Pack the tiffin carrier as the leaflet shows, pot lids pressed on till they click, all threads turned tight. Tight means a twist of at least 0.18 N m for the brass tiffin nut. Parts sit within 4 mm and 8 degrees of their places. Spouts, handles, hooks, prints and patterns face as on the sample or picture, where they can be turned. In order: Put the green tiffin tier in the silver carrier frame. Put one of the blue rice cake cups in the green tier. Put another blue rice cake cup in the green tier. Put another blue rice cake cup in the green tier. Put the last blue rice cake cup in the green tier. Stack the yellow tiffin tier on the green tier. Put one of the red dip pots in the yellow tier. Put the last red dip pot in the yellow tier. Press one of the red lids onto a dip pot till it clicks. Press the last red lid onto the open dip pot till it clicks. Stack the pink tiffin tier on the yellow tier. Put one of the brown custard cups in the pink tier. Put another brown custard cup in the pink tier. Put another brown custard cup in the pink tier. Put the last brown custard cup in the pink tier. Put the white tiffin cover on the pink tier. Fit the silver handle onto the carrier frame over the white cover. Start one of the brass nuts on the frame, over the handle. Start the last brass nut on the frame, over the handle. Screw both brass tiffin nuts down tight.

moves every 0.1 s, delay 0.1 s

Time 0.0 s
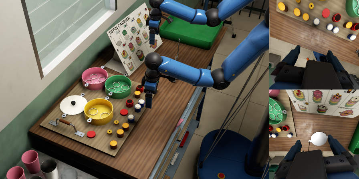C543 R531764633500600500528500596094e608726627 L521774520500600500528500596094e597741519

hold
R502499504500500501500
R506498510500501504500
R512496521501503507500
R518493532503505511500
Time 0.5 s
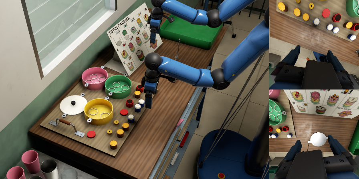C543 R533763636496600500529501596094e610728628 L521775520500600500528500596094e597741519

R522491540504506512500
R525491543504507511500
R526491544503508509500
R526491544503508506500
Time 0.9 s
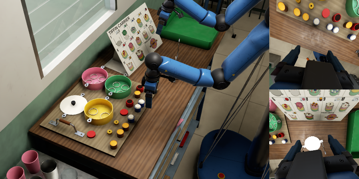C543 R543759654479598507539501592094e623737632 L521774520500600500528500596094e597741519

R526491544503507504500
R526491544503507503500
R527491544503508503500
R527490544504508505500
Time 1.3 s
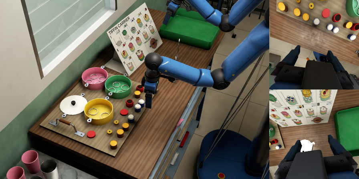C543 R555755673474595514549501587094e632741638 L521774520500600500528500596094e597741519

R526490543505507506500
R525491541505507506500
R520493533504506505500
R514495523502503503500
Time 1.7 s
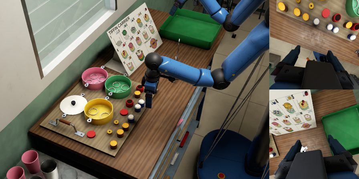C543 R567751692467592523558500581094e639744642 L521774520500600500528500596094e597741519

R507497512501501501500
R502499504
hold
hold
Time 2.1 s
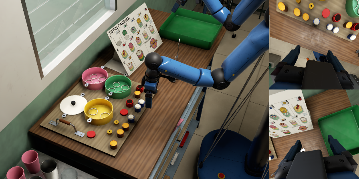C543 R570750696466591525559500580094e641744643 L521774520500600500528500596094e597741519

B500501499
B500506493
B500514482
B499524469
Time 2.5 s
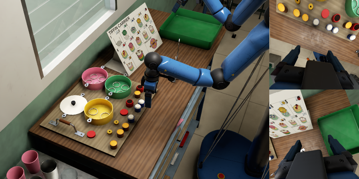C543 R571750697466591525561500580094e642744643 L520774521500600500530500595094e597741519

B499533458
B500541448
B501547441
B501552435
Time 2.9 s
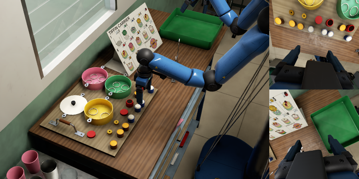C543 R587750695470591530571500570094e648744633 L511774528500600500543500590094e588741516

B501554431
B502555429
B502554430
B501553432
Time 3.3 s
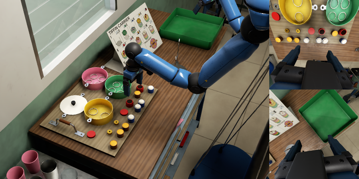C543 R608750687477591536585500553094e655744615 L499774541500600500561500579094e571741512

B501549437
B501543444
B500536453
B500528463
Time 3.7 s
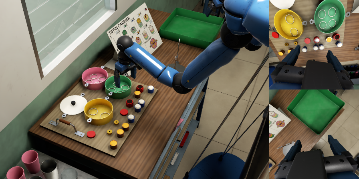C543 R625749677485591540593500537094e657744597 L490774554500600500575500566094e555741513

B500520474
B500510486
hold
hold
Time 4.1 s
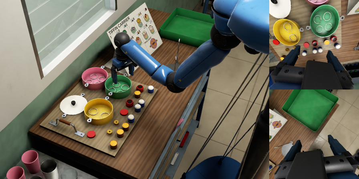C543 R630750674487591540595500530094e657744589 L488775560500600500579500561094e549741515

hold
hold
hold
hold
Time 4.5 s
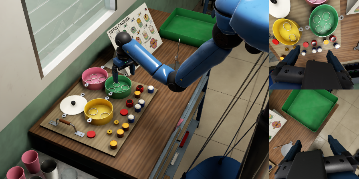C543 R631750675487591540595500530094e658744589 L489774560500600500579500561094e549741515

L500503502501502500500
L503506506501504501500
L505509510502508502500
L505512514503513502500
